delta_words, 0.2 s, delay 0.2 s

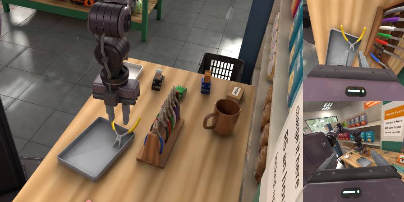R -491 329 482, 87 7 48, 47 15 -87, 110. L -57 631 661, 6 100 -2, 96 -6 -27, 30. Camera 729, 3 65 76, 100 -5 0

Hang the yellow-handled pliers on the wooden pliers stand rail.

R near 1 L left 3 down 23 tipaway 2 tipright 1
